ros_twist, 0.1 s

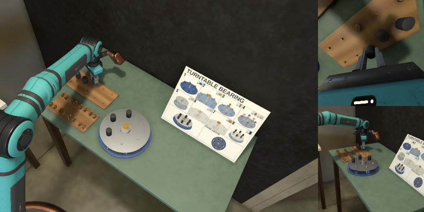R 811 288 846, 0 0 -100, 24 97 0, 24. Camera 246 -393 1847, 53 26 -81, 60 -79 14

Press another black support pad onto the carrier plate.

twist: {linear: {x: -0.017, y: -0.024, z: 0.206}, angular: {x: 0.00, y: 0.00, z: 0.00}}
gripper: {position: 0.001}
